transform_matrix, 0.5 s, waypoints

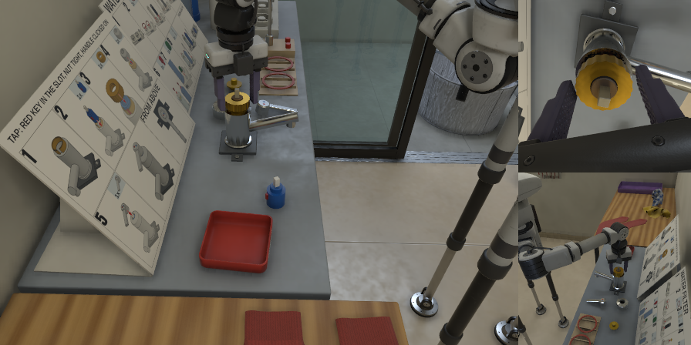R 692 168 113, 0 1 -100, -70 -71 0, 59. Camera 383 856 575, 27 -70 -66, -93 -36 1
matrix: 0.709 -0.705 -0.004 0.692 -0.705 -0.709 0.005 0.168 -0.006 -0.001 -1.000 0.113; gripper: 0.059

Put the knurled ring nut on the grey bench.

matrix: 0.629 -0.778 -0.001 0.692 -0.778 -0.629 0.004 0.169 -0.004 -0.002 -1.000 0.113; gripper: 0.037
